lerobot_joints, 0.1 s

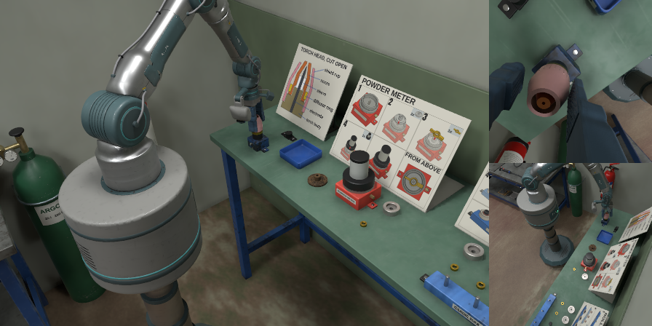R joints -16 55 96 0 29 -100, 582 161 98, 0 0 -100, -90 -44 0, 56. Torso joints 411. Camera -317 -992 1006, 48 65 -59, 76 -64 -11
{"j1.pos": -16.3, "j2.pos": 55.0, "j3.pos": 96.2, "j4.pos": 0.1, "j5.pos": 28.6, "j6.pos": -99.9, "grip.pos": 62, "t1.pos": 411.3}

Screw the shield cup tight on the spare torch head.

{"j1.pos": -15.1, "j2.pos": 55.5, "j3.pos": 94.7, "j4.pos": 0.2, "j5.pos": 29.6, "j6.pos": -130.2, "grip.pos": 62, "t1.pos": 411.3}
